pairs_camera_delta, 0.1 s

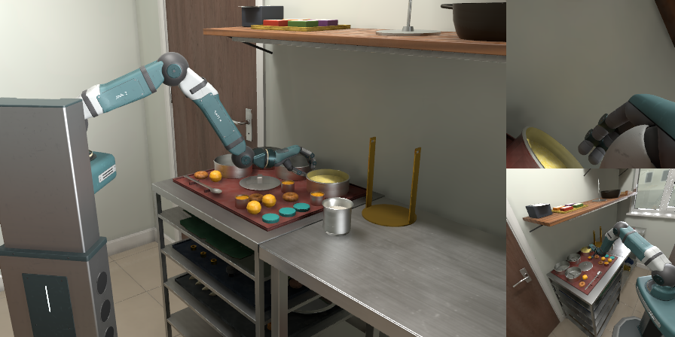R 183 2 1680, 68 61 40, 68 -73 -5, 22, tips 15 28 124, 21 65 126, 4 65 125. Base. Camera 636, -2 -95 -32

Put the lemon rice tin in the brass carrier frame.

position x=+0 y=+21 z=+7 rotation rx=+0.0 ry=+0.1 rz=+0.0 thumb thumb_x=+0 thumb_y=+0 thumb_z=+0 index index_x=+0 index_y=+0 index_z=+0 middle middle_x=+0 middle_y=+0 middle_z=+0 | base forward=+0 left=+0 turn_left=+0.0
